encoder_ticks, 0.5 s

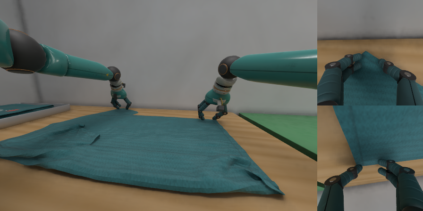R joints 94 20 -45 51 47 -69 -56, 733 7 20, 46 19 -87, -21 97 10, 35, tips 0 -27 145, 12 26 146, -12 26 146. L joints 84 63 -56 50 -117 55 -68, 742 506 22, 52 24 -82, 21 -97 -15, 37, tips 0 28 145, 12 -27 146, -12 -27 146. Torso joints 399. Base. Head 22 12. Camera 184 35 179, 91 37 -21, 38 -93 0
3122,2280,1532,2631,2587,1261,1406,35,0,-27,145,12,26,146,-12,26,146,3009,2768,1409,2622,712,2677,1270,37,0,28,145,12,-27,146,-12,-27,146,399,0,0,2048,2299,2185

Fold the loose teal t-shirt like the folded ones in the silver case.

3118,2280,1533,2629,2588,1266,1404,26,0,-21,145,12,21,147,-12,21,146,3009,2764,1407,2616,708,2674,1272,29,0,23,145,12,-23,146,-12,-23,146,398,0,0,2048,2299,2186
